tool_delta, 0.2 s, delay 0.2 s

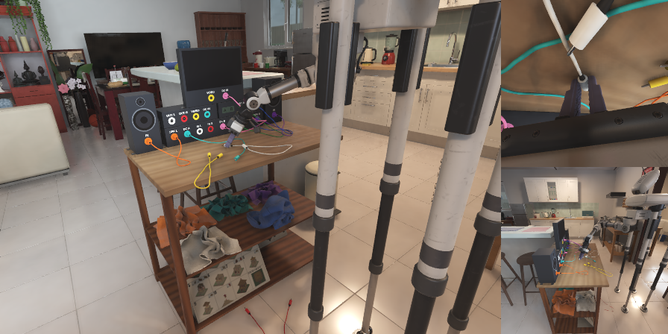R -118 394 1208, -52 85 9, -17 1 -99, 13. Base. Camera 1209, -2 39 92, 100 5 0

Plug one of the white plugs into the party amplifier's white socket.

R497500491501500501487 B500500500
